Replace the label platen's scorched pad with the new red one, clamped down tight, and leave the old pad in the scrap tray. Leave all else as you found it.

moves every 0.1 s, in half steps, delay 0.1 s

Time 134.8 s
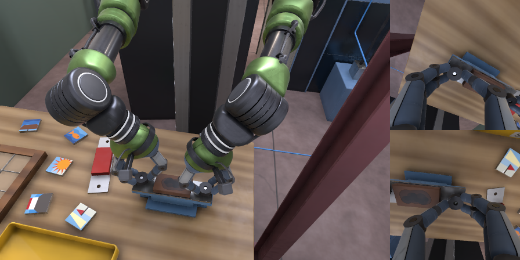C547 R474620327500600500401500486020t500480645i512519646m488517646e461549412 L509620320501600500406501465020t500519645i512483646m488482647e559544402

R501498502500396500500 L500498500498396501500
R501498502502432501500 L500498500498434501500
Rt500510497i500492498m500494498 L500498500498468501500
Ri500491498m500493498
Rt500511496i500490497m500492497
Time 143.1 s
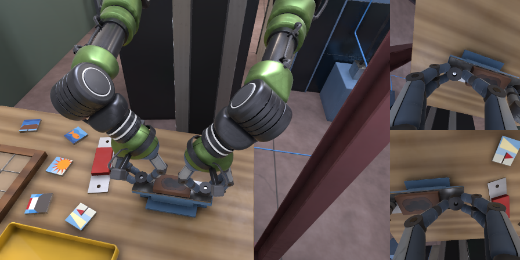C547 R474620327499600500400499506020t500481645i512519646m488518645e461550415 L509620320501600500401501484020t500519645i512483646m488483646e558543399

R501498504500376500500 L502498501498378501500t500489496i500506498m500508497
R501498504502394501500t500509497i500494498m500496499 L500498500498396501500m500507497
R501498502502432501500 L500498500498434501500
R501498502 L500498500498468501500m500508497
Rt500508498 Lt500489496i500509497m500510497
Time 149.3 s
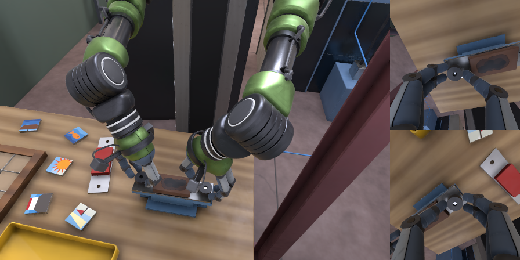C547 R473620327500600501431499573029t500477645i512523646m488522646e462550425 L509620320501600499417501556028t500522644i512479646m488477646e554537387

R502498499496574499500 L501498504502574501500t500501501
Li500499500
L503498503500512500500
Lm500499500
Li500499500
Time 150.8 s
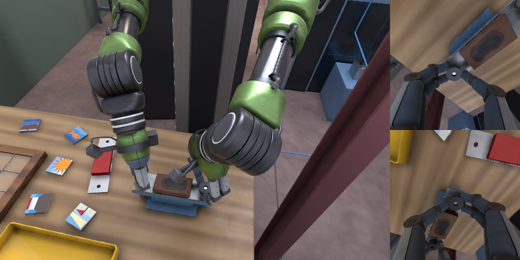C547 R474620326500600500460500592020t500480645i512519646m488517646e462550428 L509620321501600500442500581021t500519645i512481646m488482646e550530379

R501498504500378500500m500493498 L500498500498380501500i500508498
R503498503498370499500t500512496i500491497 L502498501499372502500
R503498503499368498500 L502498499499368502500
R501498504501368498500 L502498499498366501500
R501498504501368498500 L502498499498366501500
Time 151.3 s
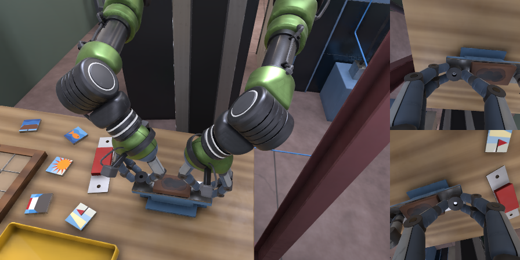C547 R474620327500600500404500528020t500481645i512519646m488517646e462550419 L509620320501600501400501508020t500519645i512481646m488483646e557541395

R501498504500370500500 L502498501498370501500
R501498504500376500500 L502498501498376501500
R503498505502388501500 L502498501498390501500
R503498505502424501500 L500498500496426501500
L500498500496462499500
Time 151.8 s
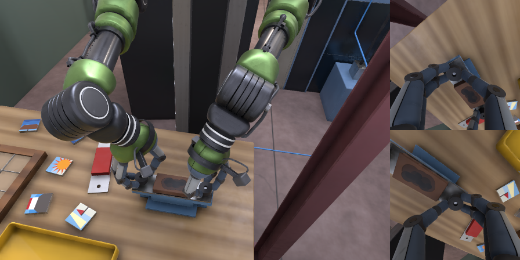C547 R474620327500600499418500443020t500481644i512519646m488517646e461548403 L509620320500600501432501427020t500519645i512481646m488483646e560546408

L502498501498488499500
Ri500488496
hold
Rt500509497 Lm500508497
R501498502500504500500t500504499i500495499m500496499 L502498501500504500500t500495499i500504499m500504499
R501498502500510500500t500499500i500501500m500501500 L502498501500510500500t500501500i500499500m500500501
R501498502500536500500t500498500i500502500m500502500 L501498502500534500500t500502500i500498500m500499500
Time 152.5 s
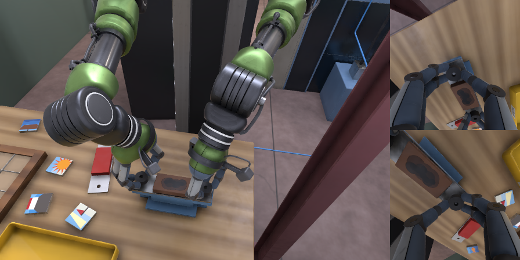C547 R474620327500600500424500435020t500481644i512520647m488518646e462547401 L509620320500600500439500421020t500518645i512481646m488482646e560546409

R501496502500570500500t500497500i500503500m500503500 L501498502500568500500t500503500i500498500m500497500
R502496501500602500500 L503498503500600500500t500503500i500498500
R502494499498620499500 L501496502500622500500i500499500
R502496501498630499500 L499494502499632502500
R500498500498634499500t500499500m500502500 L499494504501636502500
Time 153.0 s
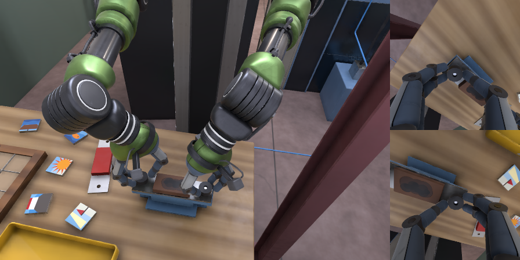C547 R474619327499600500402500479027t500478645i512523647m488521646e461549408 L509620320501600500409501459028t500523645i512478646m488479647e560545405

R499500502499636498500t500498500 L499496504501636502500
R502500501498636499500 L499498504501636502500m500499500
R500502500498632499500 L501500502502632501500t500501500i500499500
R502500501498624499500t500499501 L501500502502626501500
R502500499498614499500 L501500502502614501500m500499500
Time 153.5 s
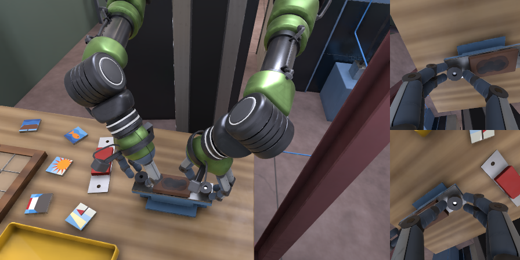C547 R473620327500600501428499570030t500476645i512523647m488523646e462550424 L509620320500600499415501553029t500523645i512478646m488478647e554537388

R502498499498582499500 L501498504502582501500
hold
R501498502498516499500 L501498504500516500500
hold
Lt500501500
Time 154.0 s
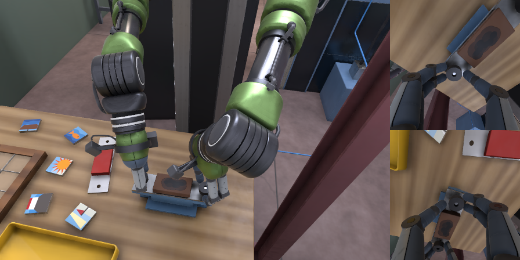C547 R473620326500600500475500597031t500475646i512523647m488523646e462550428 L509620321500600500455500589030t500524645i512477646m488477647e548529378

hold
Rt500506500i500495500m500496501 Lt500496500i500505500m500505500
R501498502500498500500 L502498501500498500500
R501498502500496500500t500506500i500495500m500496500 L502498501500496500500m500505500
R501498502500494500500t500503499i500498499m500498499 L501498502500494500500t500501500i500501500m500501500
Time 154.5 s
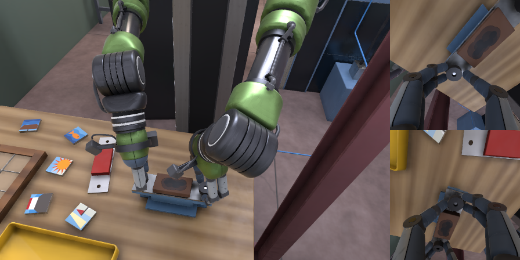C547 R473620326500600500475500597024t500479646i512520647m488521647e462550429 L509620321500600500455500589025t500522645i512480647m488480647e548529378

R501500502500490500500t500507497i500495498m500495498 L501498502500490500500t500496499i500502499m500503499
R501500502500486500500t500511495i500492497m500492497 L501498502500484500500t500490497i500506498m500507498
R503498503500466500500t500512495m500491497 L501498502500466500500t500487495i500509497m500509496
R503498505499434502500i500492497m500491497 L501498502498434499500m500509497
R503498505499402502500t500512495i500492497m500490497 L502498501498404499500t500488496i500508498m500511497
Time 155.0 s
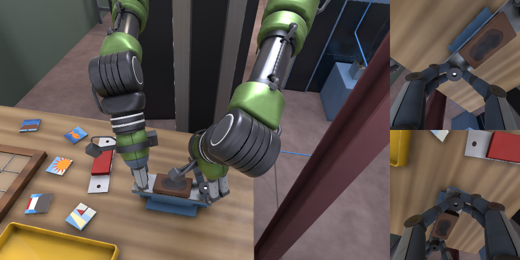C547 R473620326501600500466500594020t500481645i512518646m488519646e462550428 L509620320500600500447500585021t500520645i512483646m488481647e549530379

R503498505500382500500t500512496 L502498501498382499500
R503496505501372498500i500493498m500492498 L502498501499372502500
R503496505501368498500 L502498501499368502500
R503498505501368498500 L502498501498368501500
R503498505501368498500 L502498501498368501500
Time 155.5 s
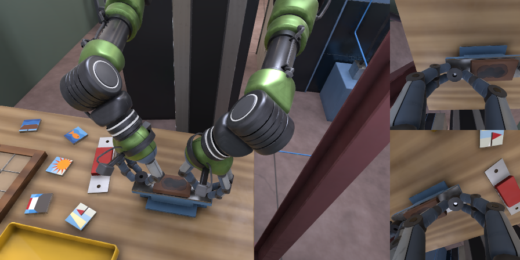C547 R474620326499600500409499541020t500481645i512517646m488519646e462550419 L509620320501600500402501520021t500520645i512484646m488482647e557541394

R500498506501370498500 L500498500498370501500
R500498506500374500500 L500498500498376501500
R500498506500384500500 L500498500498386501500
R501498504502416501500 L500498500498418501500
R501498504 L500498500498454501500
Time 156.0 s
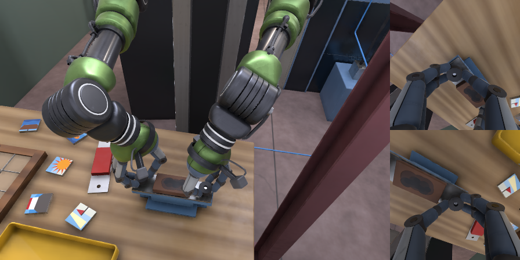C547 R474620327500600499413499451020t500481645i512518646m488519646e461548404 L509620320501600501425501434020t500520645i512484646m488482647e560546407

Ri500491497m500490497 L500498500
hold
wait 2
R501498502500500500500 L501498502500500500500
hold
hold
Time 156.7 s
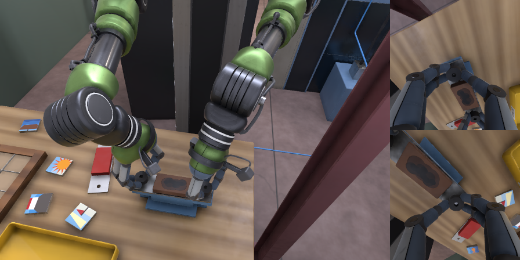C547 R474620327500600500425500434020t500482645i512518646m488519647e462547400 L509620320500600500440500420020t500519645i512483646m488481647e560546409

hold
R501498502500500500500 L501498502500500500500
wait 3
R501498502500508500500t500508497i500493498m500492497 L501498502500508500500t500492498i500506498m500509497
R501498502500520500500t500503499i500498499m500497499 L499498502500520500500t500497499i500502499m500503499
R501496502500552500500t500499500i500501500m500501500 L501498502500550500500t500501500i500499500m500499500
R501496502500584500500t500498500i500502500m500502500 L501498502502582501500t500502500i500498500m500498500
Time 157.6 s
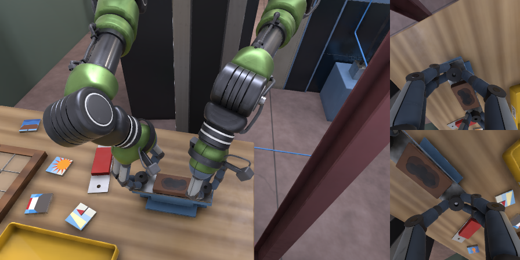C547 R474620327500600500423500436020t500482645i512518646m488520647e462547401 L509620320500600500438500422021t500520645i512482646m488481647e560546409

R501494502500612500500t500497500i500503500m500503500 L501498502502610501500t500503500i500497500m500497500
R500494500500628500500t500497500i500503500 L499496504502626501500m500497500
R499494502500636500500 L499494504501634502500t500501499
R500498500498638499500 L499494504499636502500
R502500501498638499500 L499496502501636502500i500498500m500498500
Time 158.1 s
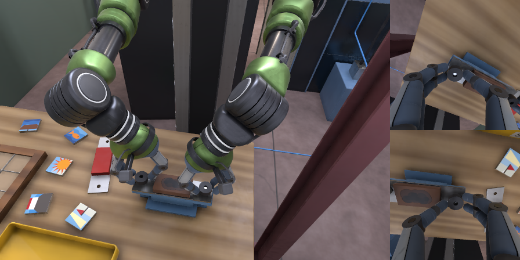C547 R474619327500600501400500505028t500477645i512522646m488523647e461549413 L509620320501600500401501484028t500523645i512479647m488477647e559544401

R502502499498636499500 L501500502501636502500
R501500498498630499500t500499500 L501500502502630501500t500500501m500499500
R501498498496622501500 L501500502502624501500
R501496498496602501500 L501498504502604501500t500501501
R502496501496566499500 L501496504502566501500
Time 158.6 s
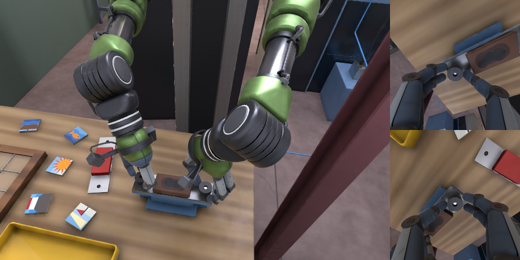C547 R473620327500600502448499585029t500476645i512523646m488523647e462550426 L509620320500600499431501572031t500524645i512477647m488476647e552534383

R504498501498532499500i500501500
Rt500499500 L501498504500508500500m500501499
hold
hold
Rt500502500i500498500m500497500 L502498501t500498500i500502500m500502500
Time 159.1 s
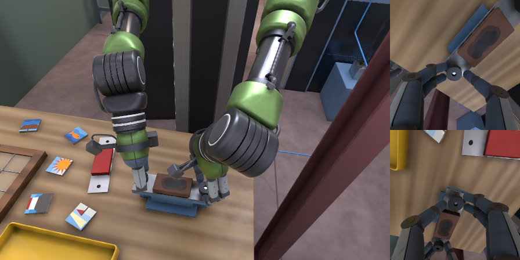C547 R474620326500600500475500597031t500476645i512523646m488523647e462550429 L509620321500600500455500589031t500524645i512477647m488477647e549529378

R499498502500498500500t500504500i500495500m500495500 L502498501500498500500t500495500i500505500m500504500
R499498502500496500500m500495500 L502498501500496500500m500504500
R499498502500492500500t500504500i500496500m500495500 L501498502500492500500t500495500i500505500m500505500
R501498502500486500500t500501500i500499500m500499500 L501498502500486500500t500498499i500502499m500501500
R501498502500476500500t500505498i500496498m500496498 L501498502500476500500t500493497i500505498m500504499
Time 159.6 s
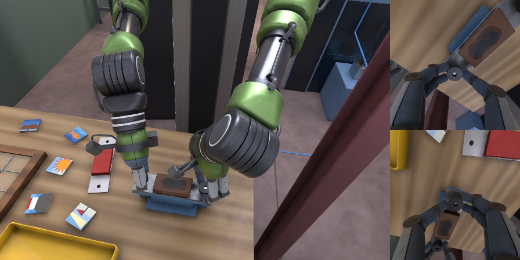C547 R473620326500600500473500596023t500479645i512520647m488519647e462550429 L509620321500600500453500588024t500521646i512480647m488481646e549529378

R501498502500448500500t500509496i500493497m500493497 L500500500498446499500t500488495i500509496m500507497
R503500503500416500500t500509496i500493497 L500498500498416499500i500509497
R503498505500388500500t500508497i500494498 L500498500498388499500t500487496i500510497m500507498
R503498505498374499500t500509498i500494499 L500496500499376502500t500488496
R503498505499370498500t500510497i500493499m500493498 L501498498499370502500
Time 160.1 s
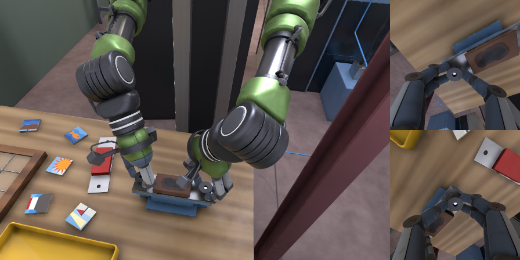C547 R474620326500600501436499577020t500480644i512518645m488517646e462550425 L509620321501600500421501561021t500520645i512481646m488483646e553535386

R503498503499368498500t500512496i500493498 L502498499498368501500
R503498505500368500500i500492498m500492498 L502498499498368501500
R503498505500368500500 L502498499498368501500
R501498504502372501500 L502498499498372501500
R501498504502378499500 L502498499498378499500
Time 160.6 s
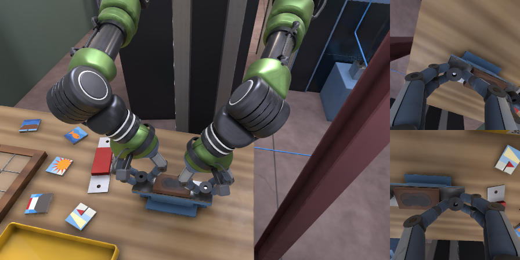C547 R474620327500600499400499492019t500481644i512518646m488517646e461549411 L509620320501600501404501471021t500519645i512482646m488483646e559544402

R501498504502402499500 L502498499496402501500
R503498505502440499500 L501498498496440501500
hold
L502498501
hold
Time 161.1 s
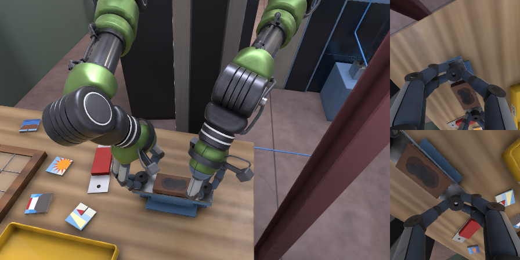C547 R474620327501600500424500435019t500482644i512519646m488518646e462547401 L509620320499600500439500421020t500519645i512481646m488482646e560546409

Li500511496m500509497
R501498502500500500500
hold
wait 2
R501498502500508500500t500508497m500492497 L502498501501506498500t500491497i500510497m500507498
R501498502500520500500t500503499i500496499m500497499 L502498501501518498500t500496499i500504499m500503499
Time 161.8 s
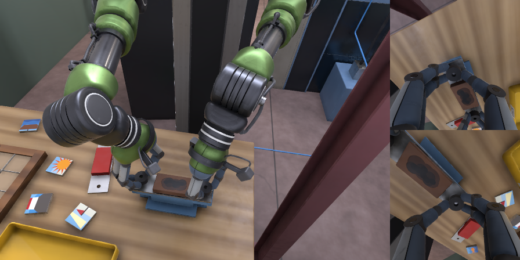C547 R474620327500600500425500434019t500482644i512519646m488518646e462547400 L509620320499600500440500420020t500519645i512481646m488482646e560546409

R501498502500552500500t500499500i500501500m500501500 L502498501501550498500t500501500i500499500m500499500
R501496502500584500500t500498500i500502500m500502500 L503498503500582500500t500502500i500498500m500498500
R501496502500612500500t500497500i500503500m500503500 L503498503500612500500t500503500i500497500m500497500
R502494501500626500500i500503500 L501496502499628502500i500498500
R502496501498634499500 L499494502499634502500m500498500
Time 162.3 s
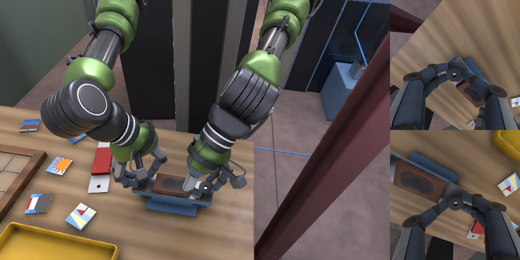C547 R474619327500600500405500468024t500479644i512521647m488520646e461548406 L509620320501600500414501449025t500521645i512479646m488480646e560545406

R500498500498636499500 L499494504501636502500
R502500501498636499500m500502500 L499496504501636502500
R500500500498636499500t500499500 L501498502502636501500
R500500500498630499500t500499501 L501500502502630501500t500501500m500499500
R500498500498624499500 L501500502502622501500
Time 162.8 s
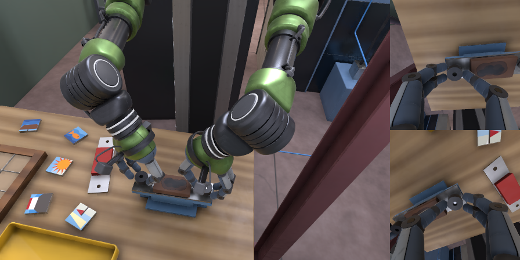C547 R474620327500600501421499561028t500477645i512523647m488522647e462550422 L509619320500600500410501543028t500523645i512477647m488478646e555538390

R502498499496604499500 L501498504502602501500t500501500
R504496499496566499500 L501496504502566501500
R504498501 L501498504500532500500m500499500
Rt500499500 Li500499500
R501498502499502502500
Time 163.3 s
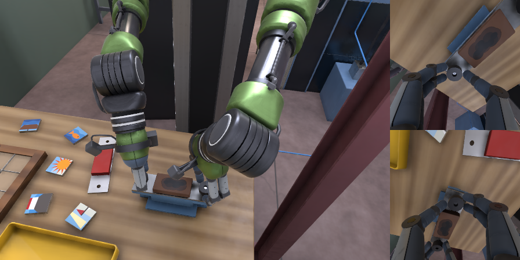C547 R473620326501600500474500597029t500476645i512523647m488523647e462550429 L509620321500600500454500589030t500524645i512477647m488477646e549529378

hold
hold
hold
Rt500503500i500498500m500498500 Lt500499500i500503500m500502500
R501498502500498500500t500505500i500495500m500495500 L501498502500498500500t500496500i500505500m500504500
R501498502500494500500t500505500 L501498502500496500500i500505500
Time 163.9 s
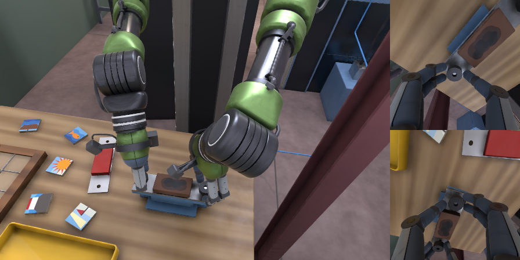C547 R473619326500600500475500597030t500476645i512523647m488523647e462550429 L509620321500600500455500589030t500524645i512477647m488477646e548529378

R501498502500492500500t500502500i500499500m500498500 L501498502500492500500t500496500i500505500m500504500
R501500502500486500500t500504498i500498499m500498499 L501498502500486500500t500499500i500501500m500501500
R501500502500478500500t500508497i500494498m500495498 L501498502500476500500t500495499i500503499m500503499
R501500504500448500500t500513495i500490497m500492497 L501498502500446500500t500491496i500507497m500507497
R501498504500416500500 L501498502498416499500t500488496i500508497m500509497
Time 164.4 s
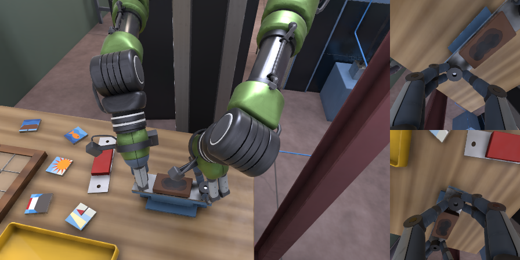C547 R474620326500600500467500595022t500480645i512520646m488519646e462550429 L509620320500600500448500586023t500521645i512482647m488480646e549530379

R501498504500388500500i500490497m500492498 L502498501498390501500t500488495i500509497m500509497
R503498505500374500500i500491497m500493498 L502496501498376501500t500488496m500508498
R503498505500368500500 L502496501499370502500
R503498505501368498500m500494498 L500496500499368502500
R501498504501368498500 L500498500499368502500
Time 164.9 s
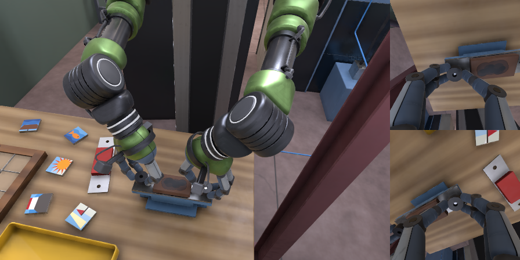C547 R474620327499600500412499548020t500480645i512518646m488517646e462550421 L509620320501600500404501528020t500519645i512483646m488482646e556540393

R501498504501368498500 L502498501498368501500
R501496504501372498500 L502496501498372501500
R501498504502378501500 L502498501498378499500
R501498504502402501500 L500496500498402501500
R503496505502440501500 L500496500498440501500
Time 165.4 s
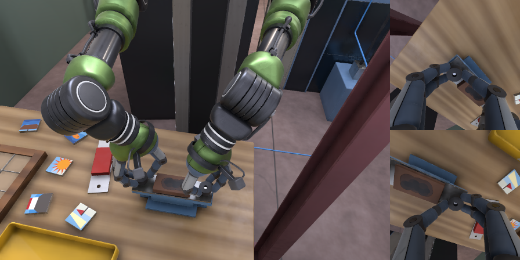C547 R474620327500600499410500457020t500480645i512519646m488517646e461548405 L509620320500600501421501439020t500519645i512483646m488482646e560546407

hold
hold
R501498502
hold
hold
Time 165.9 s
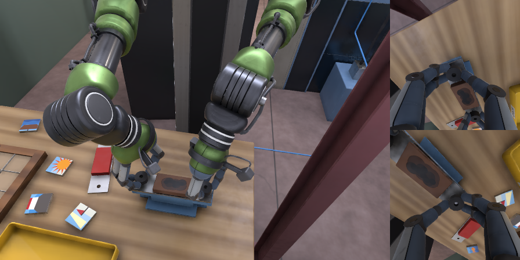C547 R474620327500600500424500434020t500481644i512520646m488518646e462547401 L509620320500600500439500420020t500518644i512483646m488481646e560546409

R501498502500508500500t500508497i500492497m500494498 L500498500500506500500t500492497i500507498m500507498
R501498502500518500500t500503499i500497499m500498499 L499498502500516500500t500497499i500502499m500502499
R501498502500550500500t500499500i500501500m500501500 L501498502500548500500t500501500i500499500m500499500
R501496502500582500500t500498500i500502500m500502500 L501498502500582500500t500502500i500498500m500498500
R499496502500610500500t500497500i500503500m500502500 L501498502500610500500t500503500i500497500m500497500
R500494500498626499500 L501496504500626500500
